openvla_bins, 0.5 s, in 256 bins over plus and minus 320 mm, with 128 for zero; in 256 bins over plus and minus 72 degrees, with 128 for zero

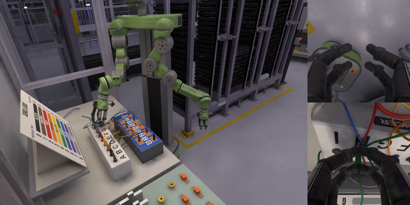R -347 123 1119, -26 95 16, 70 30 -64, 0, tips 19 -5 146, 18 5 146, -18 7 146, -18 -9 147. L 400 197 1482, 6 87 48, -5 49 -87, 24, tips 18 20 146, 18 -20 147, -18 -20 147, -18 20 147. Base. Camera 1586, -6 -87 -49

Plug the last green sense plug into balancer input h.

128 126 127 128 128 128 0 128 124 130 128 134 131 128 134 131 128 122 131 128 128 128 128 128 128 47 128 128 128 128 128 128 128 128 128 128 128 128 128 128 128
